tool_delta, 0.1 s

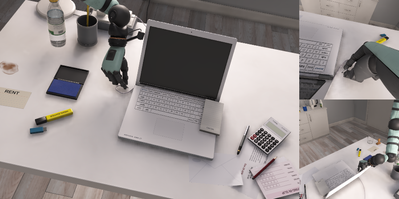R 5 873 849, 36 93 -12, -46 7 -89, 0, tips 13 37 125, 21 55 127, 5 44 68, -11 41 60, -27 38 55. Base. Camera 1628, 8 74 67, 99 -11 0

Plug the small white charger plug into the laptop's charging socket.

R496501500506494485500t502507498i499493498m500500501r500500500l500500500 B500500500
